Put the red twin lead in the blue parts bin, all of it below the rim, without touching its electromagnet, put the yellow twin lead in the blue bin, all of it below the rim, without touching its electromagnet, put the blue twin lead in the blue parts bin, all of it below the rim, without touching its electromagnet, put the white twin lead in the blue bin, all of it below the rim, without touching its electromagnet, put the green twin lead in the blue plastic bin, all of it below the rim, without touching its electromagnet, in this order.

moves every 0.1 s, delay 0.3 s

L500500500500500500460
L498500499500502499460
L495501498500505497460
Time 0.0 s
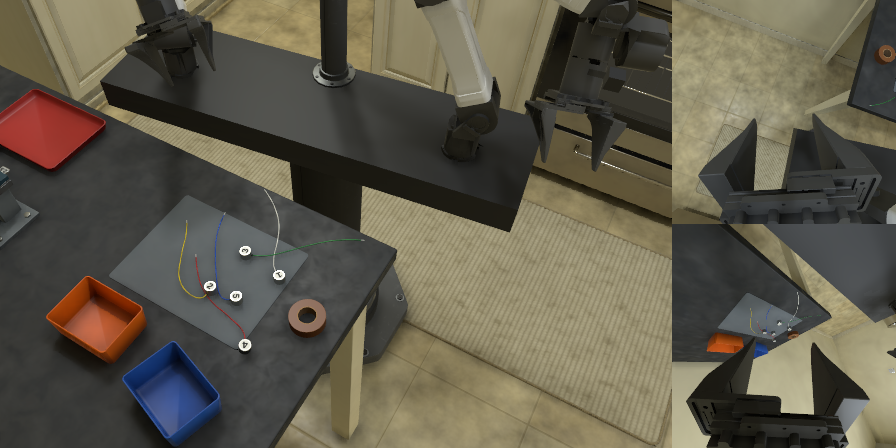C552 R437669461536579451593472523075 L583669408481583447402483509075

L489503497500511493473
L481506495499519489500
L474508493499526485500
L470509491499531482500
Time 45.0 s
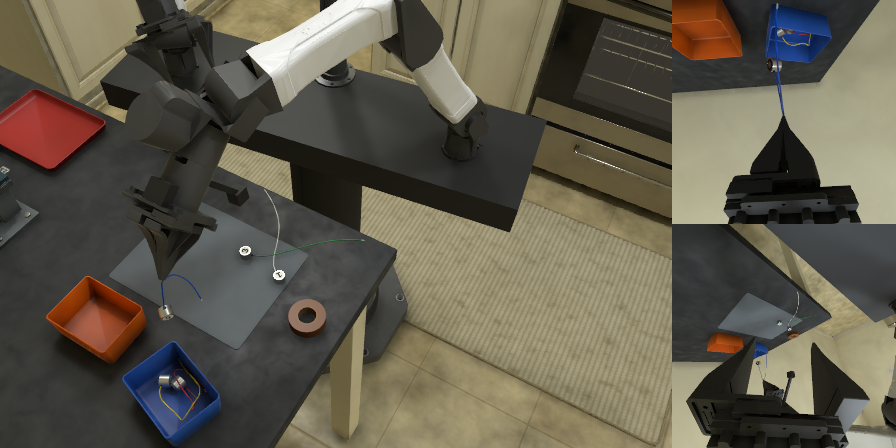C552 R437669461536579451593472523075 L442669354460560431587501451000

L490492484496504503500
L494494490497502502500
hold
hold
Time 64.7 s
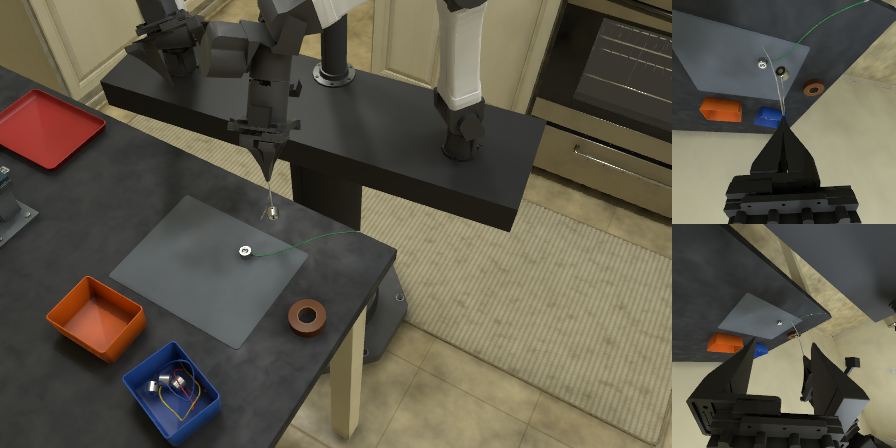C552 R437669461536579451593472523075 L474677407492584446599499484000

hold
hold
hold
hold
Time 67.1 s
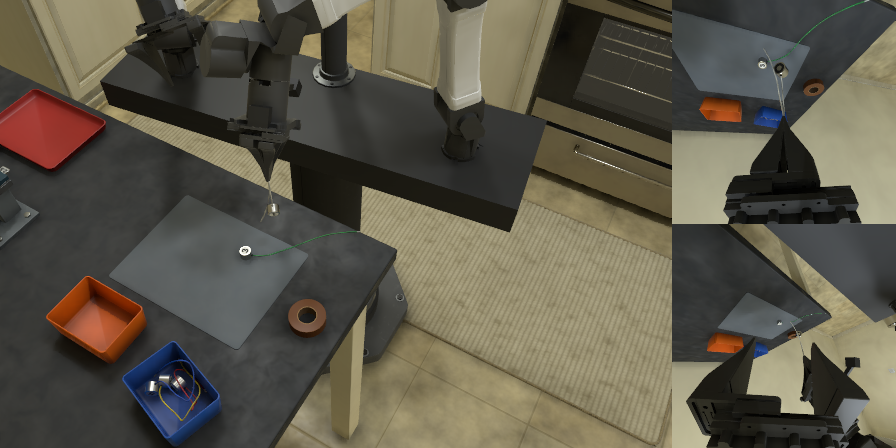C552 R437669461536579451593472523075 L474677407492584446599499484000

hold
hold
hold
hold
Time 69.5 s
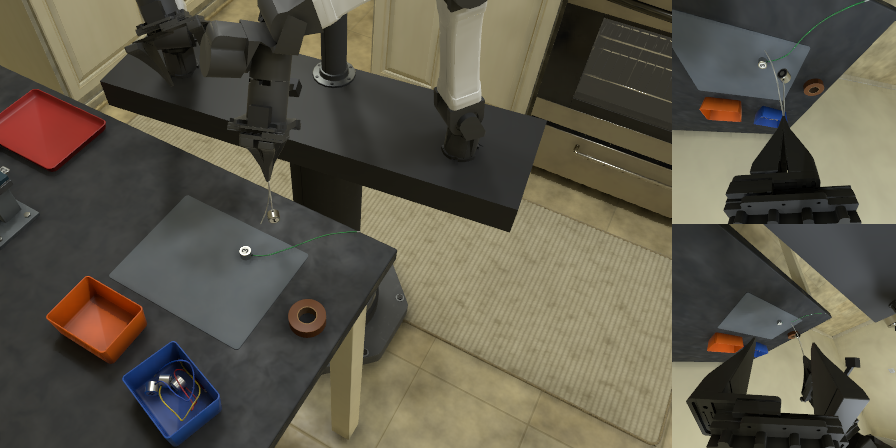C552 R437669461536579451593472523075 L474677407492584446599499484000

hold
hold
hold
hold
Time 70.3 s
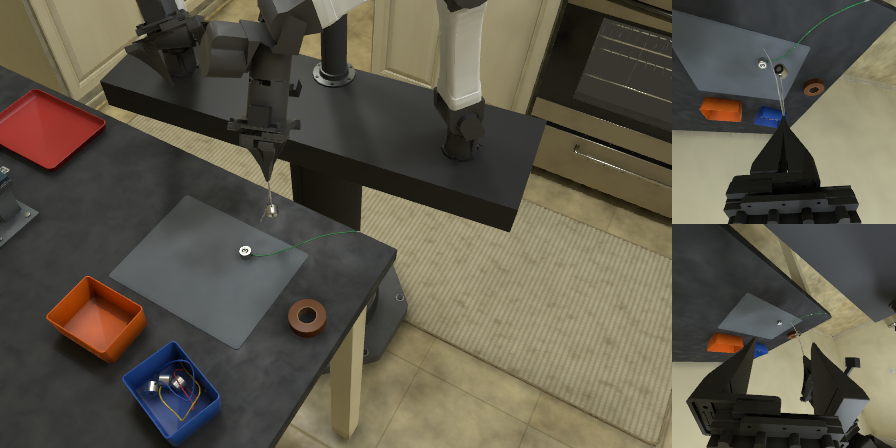C552 R437669461536579451593472523075 L474677407492584446599499484000

hold
L498496496498501501500
L495495491497502501500
L490493483496504502500
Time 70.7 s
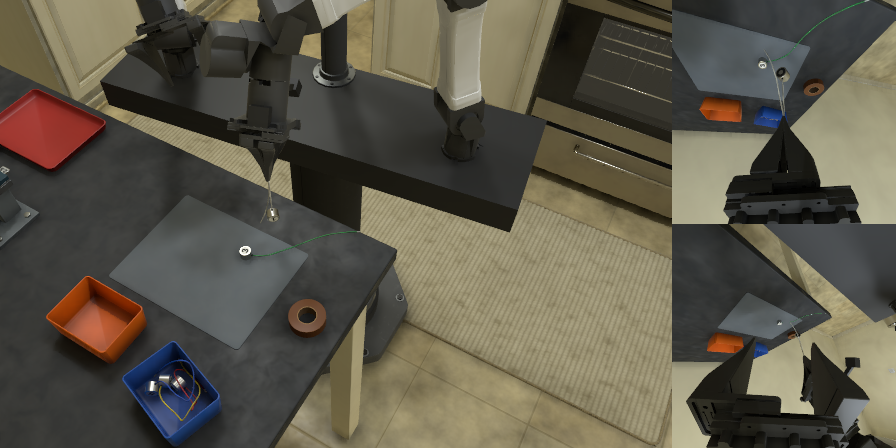C552 R437669461536579451593472523075 L474677407492584446599499484000

L485493471495505503500
L480492458494506503500
L476492449493508503500
L472491444492510503500
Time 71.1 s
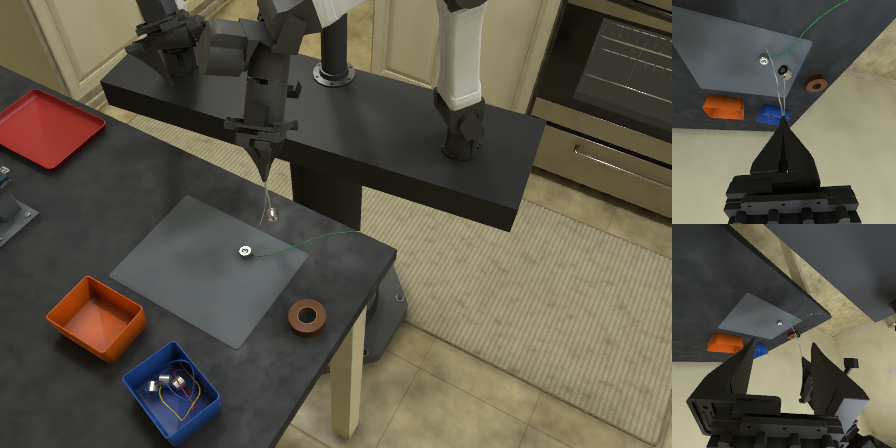C552 R437669461536579451593472523075 L472676405490582444598500481000

L470490441491511504500
L469490441491511504500
L470490441491511504500
L470490441491511504500
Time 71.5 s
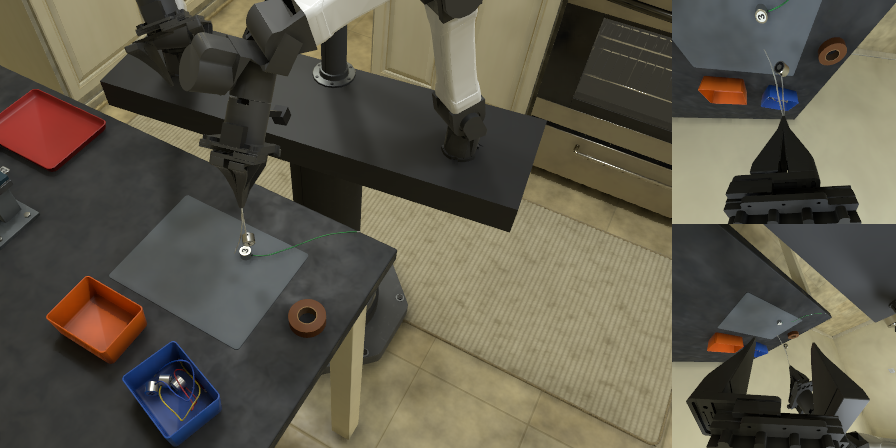C552 R437669461536579451593472523075 L464673388481577440596501472000

L470489441491510504500
L472489442491510504500
L474489444491510504500
L478491452492508504500
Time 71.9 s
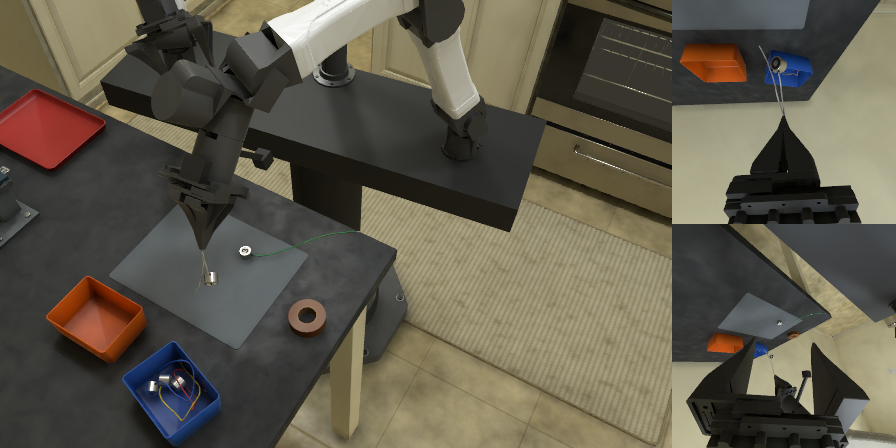C552 R437669461536579451593472523075 L453670367469569435591502458000

L481492460493507504500
L486493472495505503500
L490493480496503502500
L494493489497501502500
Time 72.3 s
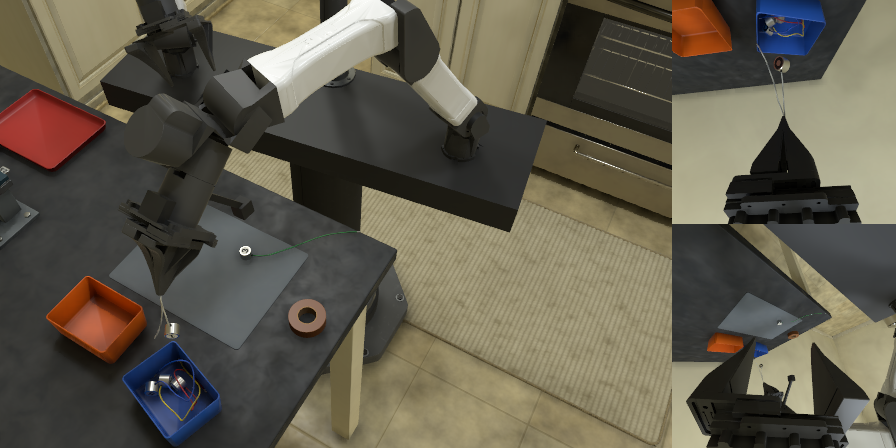C552 R437669461536579450593472523075 L444667347458562433585500447000

hold
L499497496
hold
hold
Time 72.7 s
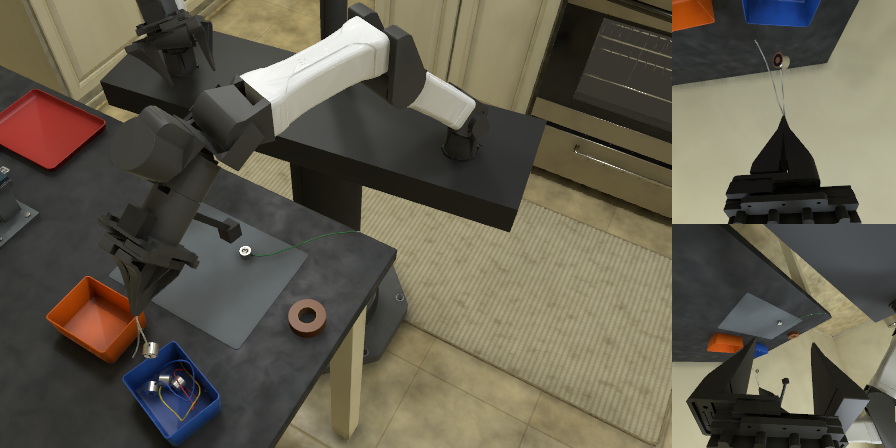C552 R437669461536579451593472523075 L440666340454559433582500443000

hold
hold
hold
hold
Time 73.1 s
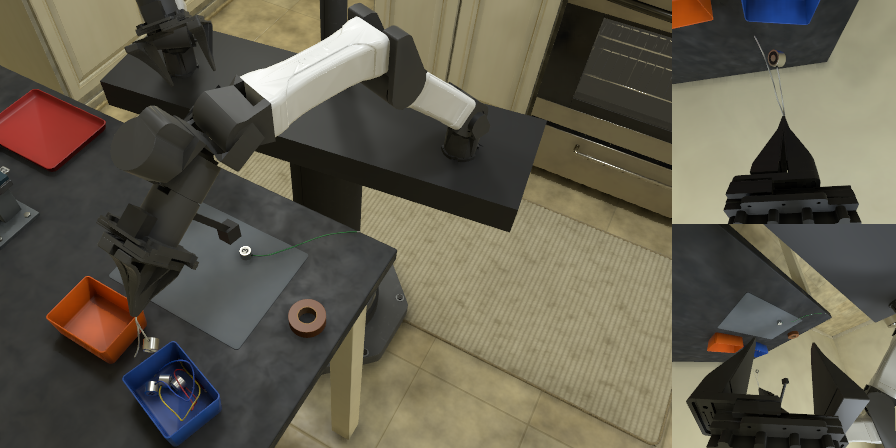C552 R437669461536579451593472523075 L439663339453556432582500443000

hold
hold
hold
hold
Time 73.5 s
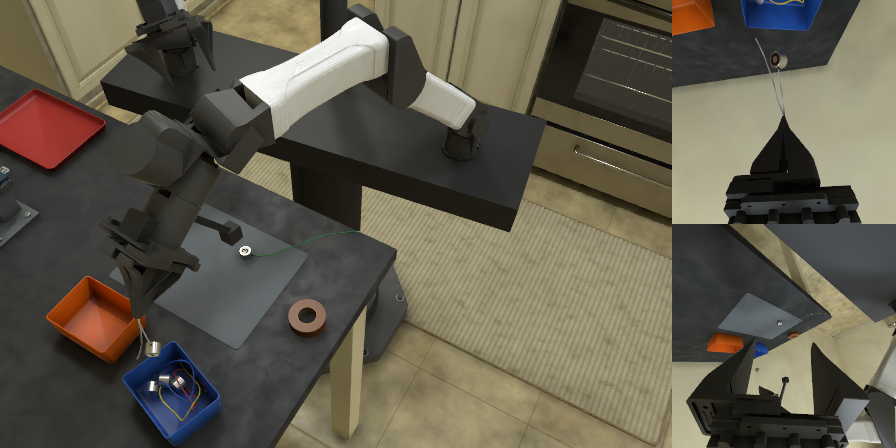C552 R437669461536579451593472523075 L439664339453557432582500443000

hold
hold
hold
hold
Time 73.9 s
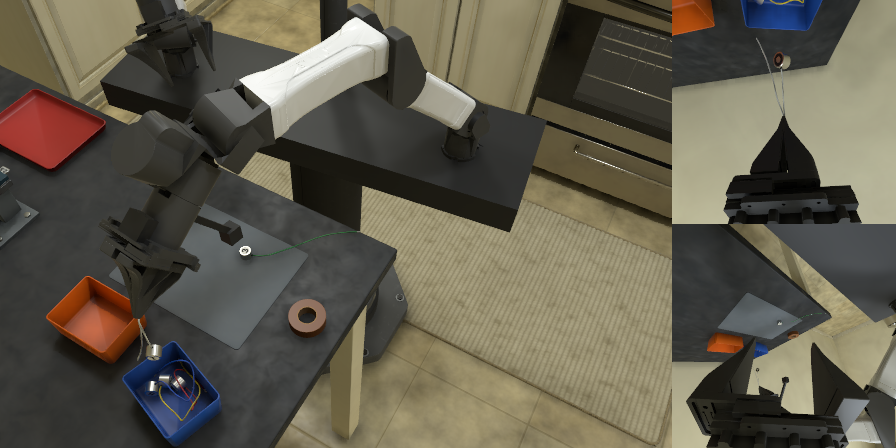C552 R437669461536579451593472523075 L439664339453557432582500443000

hold
hold
hold
hold
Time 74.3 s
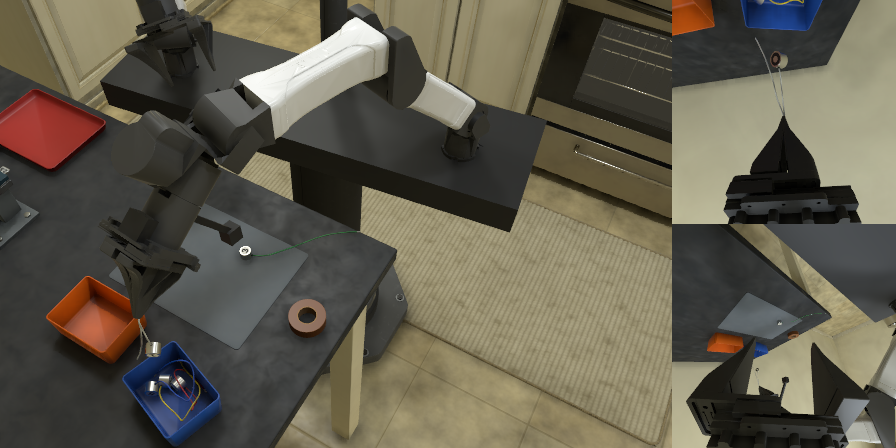C552 R437669461536579451593472523075 L439664339453557432582500443000

hold
hold
hold
hold
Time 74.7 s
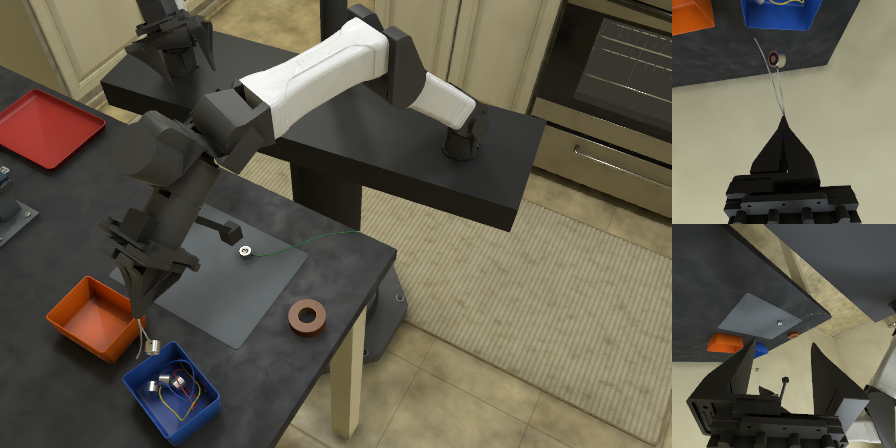C552 R437669461536579451593472523075 L439664339453557432582500443000

hold
hold
hold
hold
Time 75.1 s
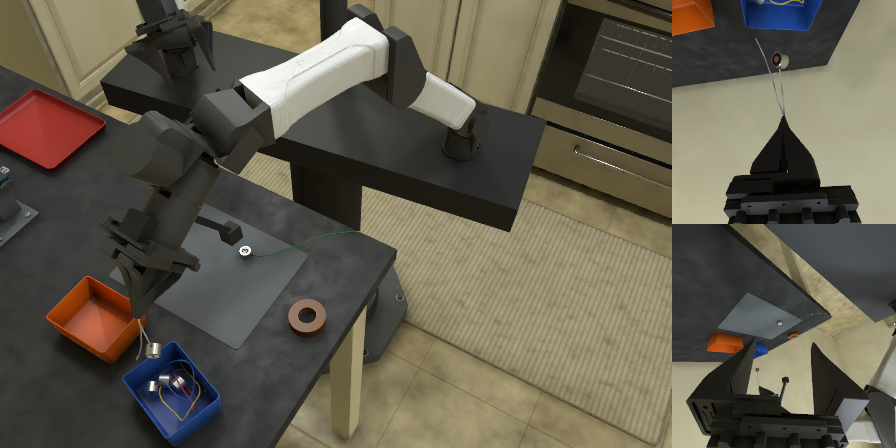C552 R437669461536579451593472523075 L439664339453557432582500443000

hold
hold
hold
hold
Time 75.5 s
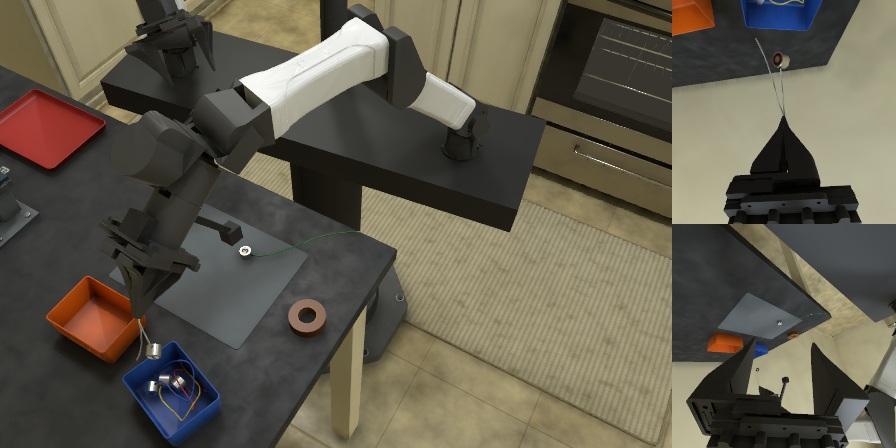C552 R437669461536579451593472523075 L439664339453557432582500443000

hold
hold
hold
hold
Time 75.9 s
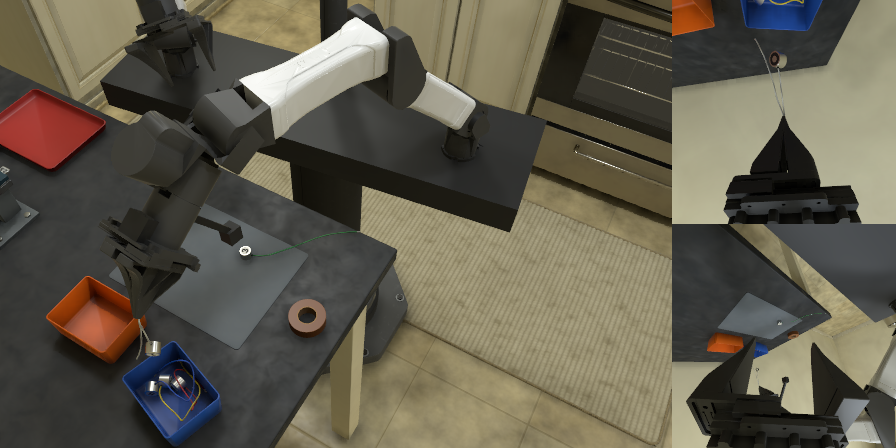C552 R437669461536579451593472523075 L439664339453557432582500443000

hold
hold
hold
hold
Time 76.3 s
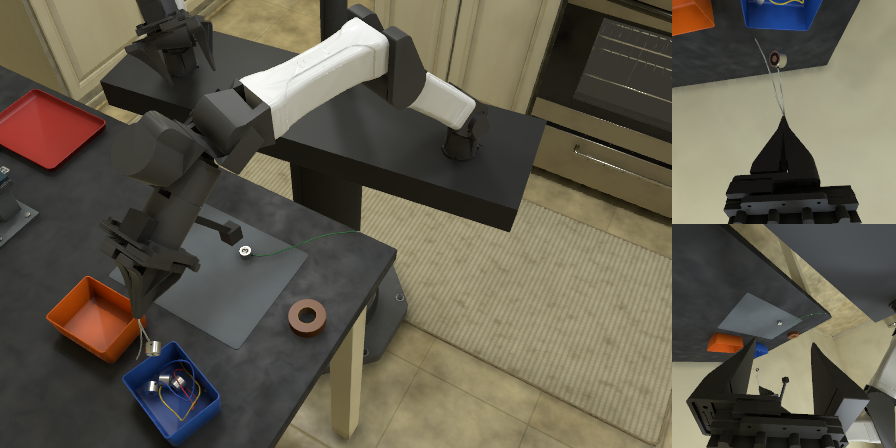C552 R437669461536579451593472523075 L439664339453557432582500443000

hold
hold
hold
hold
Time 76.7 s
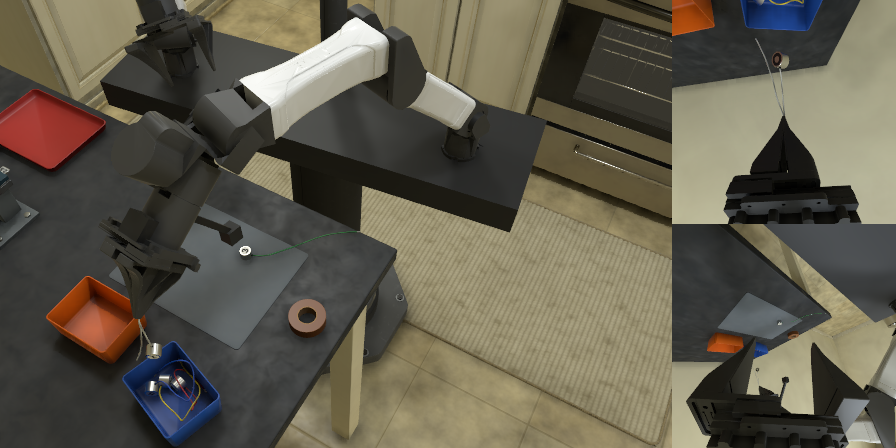C552 R437669461536579451593472523075 L439664339453557432582500443000

hold
hold
L501506498
L502508497500501500500
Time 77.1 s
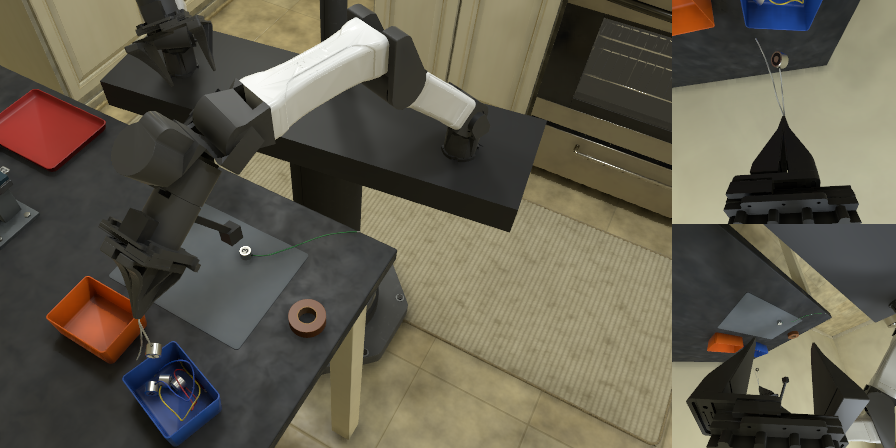C552 R437669461536579451593472523075 L440664339453557432582500443000

L503510496
L503508495
L504507495499501501500
L503507496
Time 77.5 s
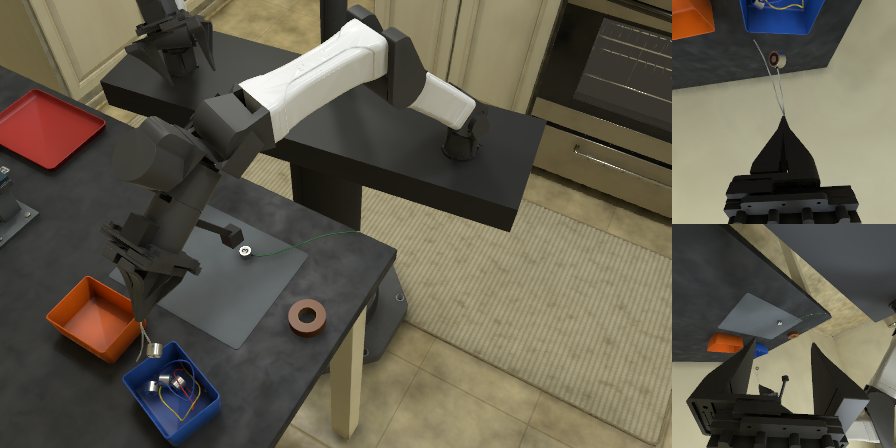C552 R437669461536579451593472523075 L440666339454558433582500443000

L503514502500502500500
L501520509
L502527514502501499500
L500529520503500498500
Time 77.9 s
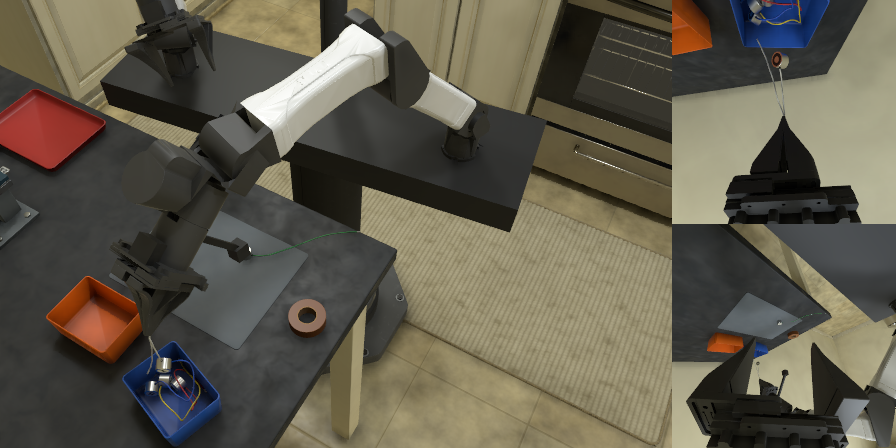C552 R437669461536579451593472523075 L441673338453558434582500442000

L496527522504500497500
L495525523504501498500
L496524518504501498500
L498528512505500496500
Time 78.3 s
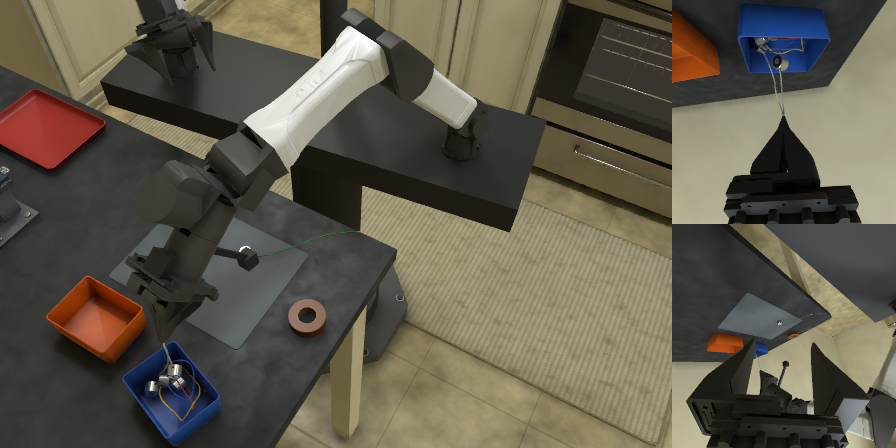C552 R437669461536579450593472523075 L442684343454561436581500441000

L500526501506499495500
L503525492506499495500
L504521483505500497500
L509518473504500498500
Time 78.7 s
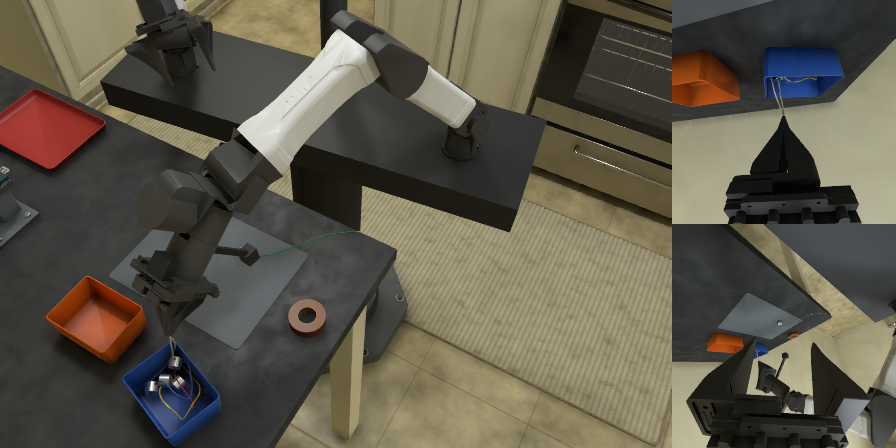C552 R437669461536579450593472523075 L441694350456567440580500441000

L512516466
L513517464501500499500
L511520470
L508522477
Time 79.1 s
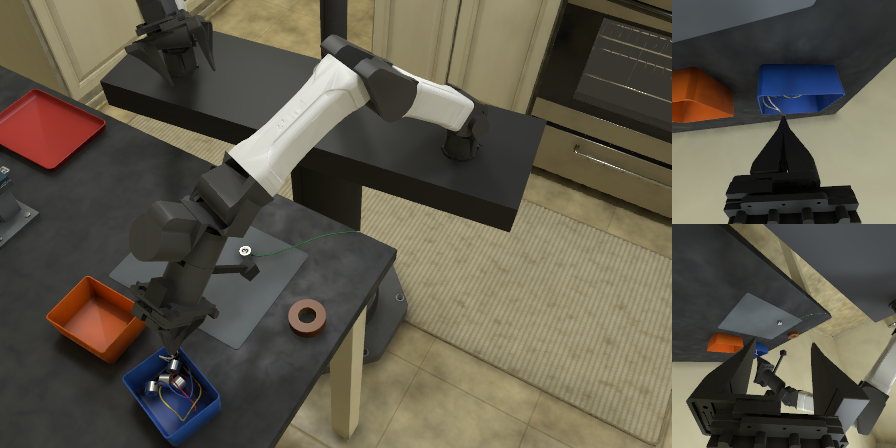C552 R437669461536579450593472523075 L442701344459573444581500441000

L504520486500500500500
L502517493501500499500
hold
L500505498
